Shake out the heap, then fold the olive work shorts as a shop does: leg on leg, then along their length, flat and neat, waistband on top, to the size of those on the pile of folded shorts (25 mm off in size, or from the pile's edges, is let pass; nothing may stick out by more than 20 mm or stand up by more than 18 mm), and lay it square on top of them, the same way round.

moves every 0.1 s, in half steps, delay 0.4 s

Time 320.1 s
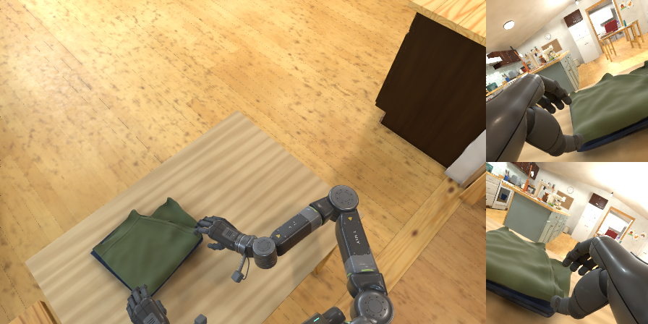C557 R464767349443581514436445553049t515515625i521578625m504579625r487579621l473581609e574753371 L426767303475581553565555447048t515485625i521422626m504421625r487421622l473419609e430758190

R500456525483496487500 L478456498490504483500
R501458530483496487500 L476456498491504480500
R500458532483498487500 L473458497491502480500
R499458535483498487500 L468458497491502480500
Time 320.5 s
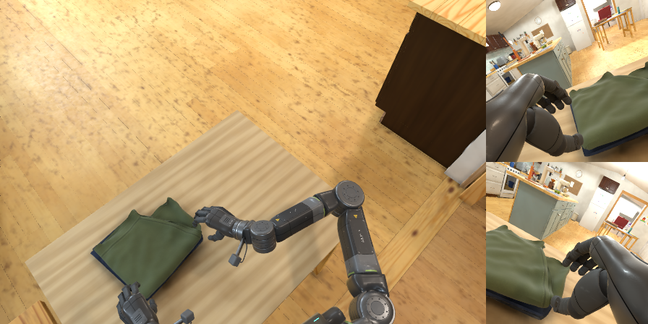C557 R464760353449586505431456557049t515515625i521578625m504579625r487579621l473581609e576746372 L423760303485586549569544443048t515485625i521422626m504421625r487421622l473419609e430750190

R498456538483496487500 L465456499491504480500
R498456540481496488500 L462456498491504480500
R497456543481498488500 L461456497489502481500
R497456543483498487500e473472493 L460454498490502483500
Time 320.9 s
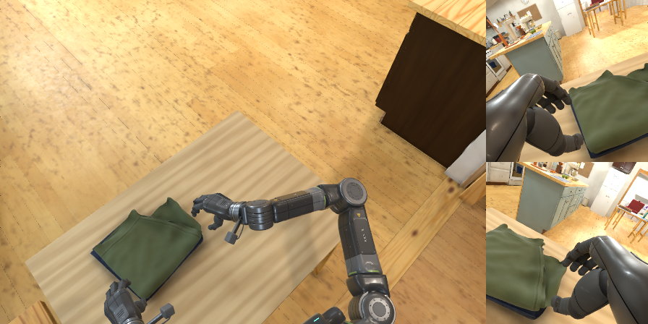C557 R464752359458591493426470560049t515515625i521578625m504579625r487579621l473581609e575741371 L418752303499590543573530439048t515485625i521422626m504421625r487421622l473419609e430745193

R497454548483496487500 L458454499492504482500
R496454550483496487500 L455456498491504480500
R497456552484498488500 L452454497491502480500
R498460545487498489500 L458460499491502484500
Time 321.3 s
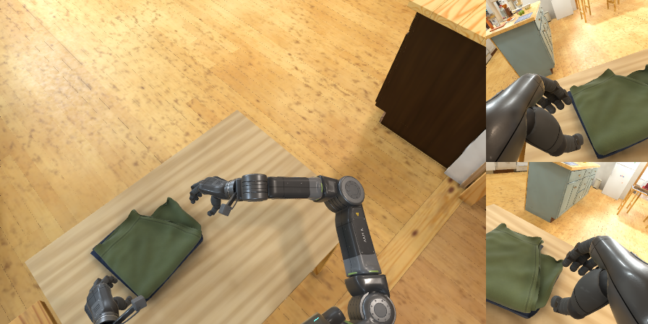C557 R464742369468592479422487561049t515515625i521578625m504579625r487579621l473581609e571736370 L409742302514592535575513435048t515485625i521422626m504421625r487421622l473419609e429739199

R498468538488498491500 L467468498493502488500
R498478522493498495500 L480480497496502493500
R500490509 L491488496
L499494498500500500500
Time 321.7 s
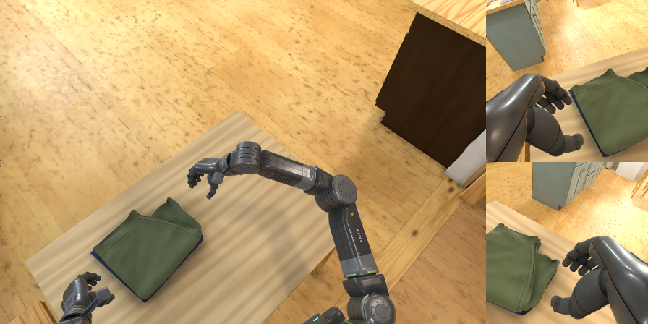C557 R463734379477592468420501560049t515515625i521578625m504579625r487579621l473581609e562730367 L400734302527592529574499433048t515485625i521422626m504421625r487421622l473419609e431733209

hold
hold
hold
hold
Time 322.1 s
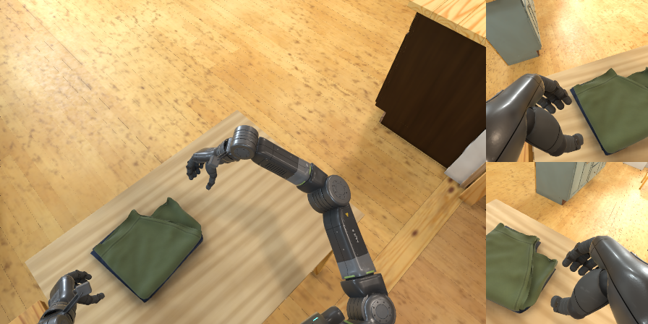C557 R463732381478591465419503559049t515515625i521578625m504579625r487579621l473581609e559728366 L398732302530591528574496432048t515485625i521422626m504421625r487421622l473419609e432730213

L501498497
hold
L501498497
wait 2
Rt505502500i500504500
Rt530518498i501519499m500512502r500505501l499501500
Rt550540486i503541491m500538500r499520501l497508498
Rt548559468i505555476m500559488r497543493l493520493
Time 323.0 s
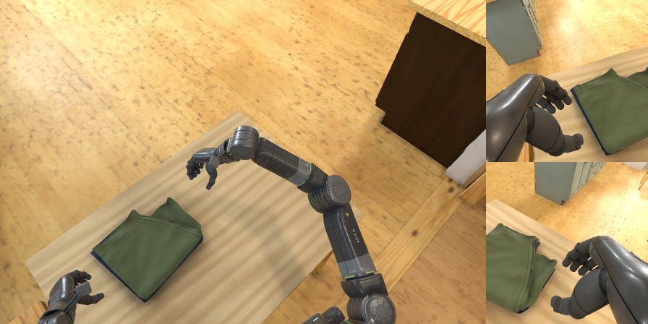C557 R463732381478591466419503559049t515515625i521578625m504579625r487579621l473581609e559728366 L398732302530591528574496432048t515485625i521422626m504421625r487421622l473419609e432730213

Rt519567456i505543475m501557477r496554480l491530486
Rt490555460i503523482m501536478r496543477l491530481
Rt485530479i501509491l495518487
Rt491510493i500504496m500506494r499509491l498508493
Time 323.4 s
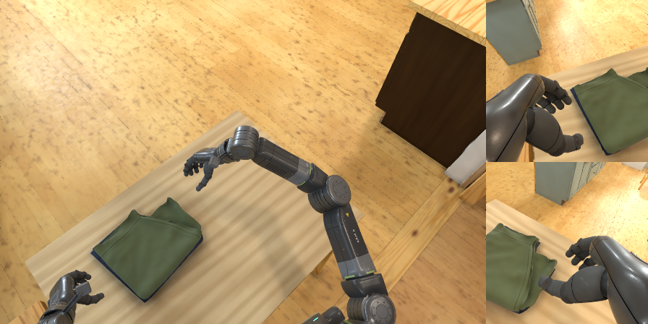C557 R463733381478591466419503559052t565550613i524618617m504616626r486600622l470590607e559728366 L398732302530591528574496432048t515485625i521422626m504421625r487421622l473419609e432730213

Rt495503499l499506494
R493502495502500499500
R474512487505502497500
R455526477510502497500
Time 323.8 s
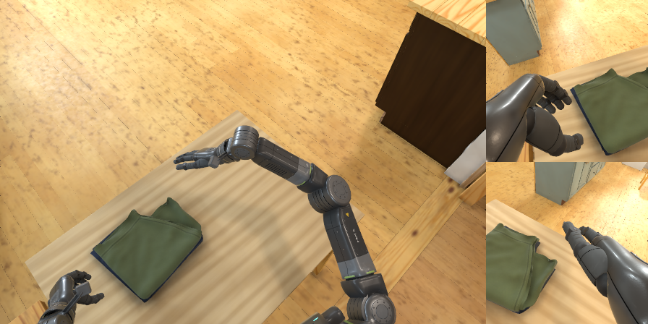C557 R463732381478591466419503559030t559602575i527643598m504652604r482643599l461619590e559728366 L398732302530591528574496432048t515485625i521422626m504421625r487421622l473419609e432730213

R439538470514502497500i500500499 L501500497
R433544467515502498500t501500500
R432544465517502497500i500500499e451504479
R435544466517504497500e448502477
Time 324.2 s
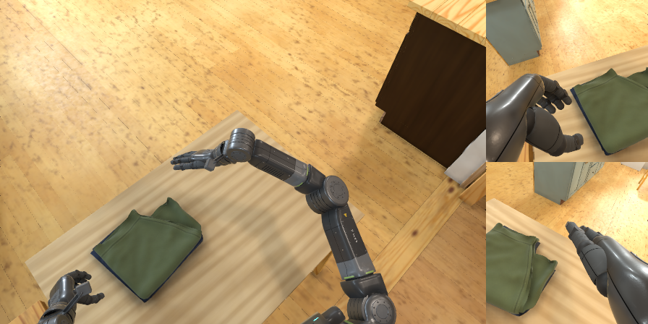C557 R458735379479593469420502560030t556604574i527644597m504653602r482645597l461623585e555728365 L398732302530591528574496432048t515485625i521422626m504421625r487421622l473419609e432730213

R438542468517504497500e451504475
R441548469515504498500t499500500i500500501
R442548471515502498500
R445548469517502497500
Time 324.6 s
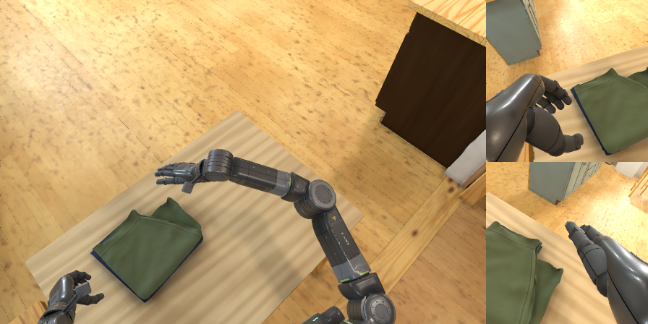C557 R444745373481596480421498561030t557604574i527643596m504653602r482645597l461623585e546729361 L398733302530591528574496432048t515485625i521422626m504421625r487421622l473419609e432730212

R448546470517502497500
R453546469517504497500
R454548471515504498500
R456550472515502498500
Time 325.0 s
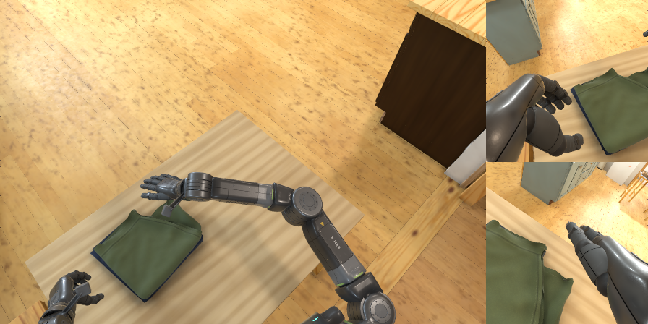C557 R431755367483598491422493562030t556604574i527644597m504653602r482645597l461623585e536731356 L398733302530591528574496432048t515485625i521422626m504421625r487421622l473419609e432730212

R459548473517502497500
R462548473515502498500e457514460
R464548472513502499500
R466550473509502500500
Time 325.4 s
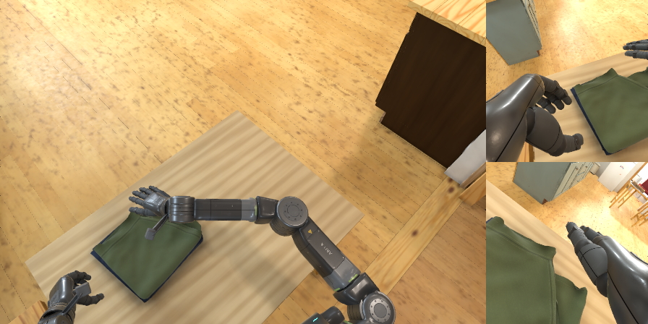C557 R421765362485599502423487563030t556604574i527643597m504653602r482645597l461623585e526735349 L398733302530591528574496432048t515485625i521422626m504421625r487421622l473419609e432730212

R465554471
R467556475
R473554476
R481548483
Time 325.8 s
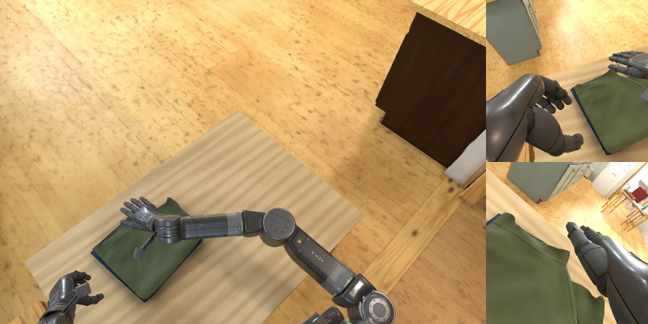C557 R413776357487599511424483562030t556604574i527643597m504653602r482645597l461623585e518738342 L398733302530591528574496432048t515485625i521422626m504421625r487421622l473419609e432730212

R490542490
R496534498
R503530501
R505524501
